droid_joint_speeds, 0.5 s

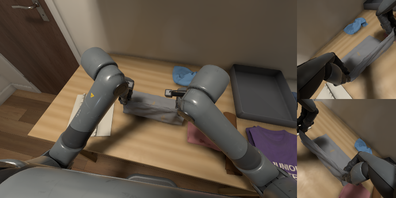R joints 18 28 -40 139 22 -115 58, 397 -72 123, -28 3 -96, 96 6 -27, 0, tips 17 40 124, 24 51 125, 6 50 126, -13 48 121. L joints 10 21 -23 138 22 -115 30, 416 141 125, -29 2 -96, -94 21 28, 0, tips 15 -40 124, 24 -51 125, 6 -53 125, -13 -48 121. Torso joints 596. Base. Head 8 55. Camera 121 10 580, 57 8 -82, 14 -99 0

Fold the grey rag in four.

[0.26, 0.13, 0.09, -0.38, 0.54, 0.13, 0.06, 1.00, 0.000, 0.000, 0.000, 0.000, 0.000, 0.000, 0.000, 0.000, 0.000, 0.000, 0.000, 0.000, 0.37, 0.24, -0.05, -0.46, 0.53, 0.10, 0.22, 1.00, 0.000, 0.000, 0.000, 0.000, 0.000, 0.000, 0.000, 0.000, 0.000, 0.000, 0.000, 0.000, 0.000, 0.000, 0.000, 0.000, 0.00, 0.00]
